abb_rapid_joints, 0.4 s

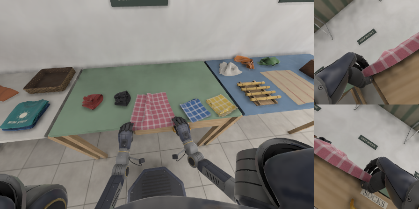R joints -55 -35 21 89 39 44 -20, 418 -160 788, 85 19 -49, 48 11 87, 33, tips 15 26 124, 21 73 125, 4 74 125, -13 70 121, -28 69 109. L joints -5 -28 -8 89 4 37 -8, 416 116 788, 87 -12 -49, -48 7 -87, 31, tips 15 -27 124, 21 -73 125, 4 -73 125, -13 -69 122, -27 -69 110. Torso joints 553. Base. Camera 105 -9 1408, 61 -7 -79, -12 -99 0
T_ROB_R: MoveAbsJ [-55.1,-35.2,21.2,89.2,38.7,43.8,-20.2], vmax, fine, tool0;
T_ROB_R: g_MoveTo 32.9;
T_ROB_R: Set_thumb [15.4,25.7,123.8];
T_ROB_R: Set_index [21.3,73.4,125.3];
T_ROB_R: Set_middle [4.3,73.8,125.4];
T_ROB_R: Set_ring [-12.6,70.2,121.3];
T_ROB_R: Set_little [-28.0,68.9,109.2];
T_ROB_L: MoveAbsJ [-4.5,-28.5,-7.7,88.9,4.5,37.5,-8.0], vmax, fine, tool0;
T_ROB_L: g_MoveTo 31.0;
T_ROB_L: Set_thumb [15.2,-27.3,123.8];
T_ROB_L: Set_index [21.2,-73.2,125.1];
T_ROB_L: Set_middle [4.5,-73.4,125.5];
T_ROB_L: Set_ring [-12.7,-68.9,121.8];
T_ROB_L: Set_little [-27.3,-68.9,109.5];
Set_torso [553.4];
Set_base [0.0,0.0,0.0];

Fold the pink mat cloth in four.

T_ROB_R: MoveAbsJ [-52.1,-37.0,21.1,96.4,43.6,32.8,-25.7], vmax, fine, tool0;
T_ROB_R: g_MoveTo 21.5;
T_ROB_R: Set_thumb [15.5,30.6,122.6];
T_ROB_R: Set_index [21.2,66.6,124.9];
T_ROB_R: Set_middle [4.3,67.3,124.3];
T_ROB_R: Set_ring [-12.6,69.5,121.2];
T_ROB_R: Set_little [-28.0,66.0,109.0];
T_ROB_L: MoveAbsJ [-3.1,-30.5,-8.5,96.1,5.2,25.9,-9.3], vmax, fine, tool0;
T_ROB_L: g_MoveTo 21.5;
T_ROB_L: Set_thumb [15.2,-31.9,122.9];
T_ROB_L: Set_index [21.3,-67.0,124.1];
T_ROB_L: Set_middle [4.5,-68.3,124.3];
T_ROB_L: Set_ring [-12.8,-67.2,121.1];
T_ROB_L: Set_little [-27.1,-68.3,109.6];
Set_base [-0.1,0.1,0.0];
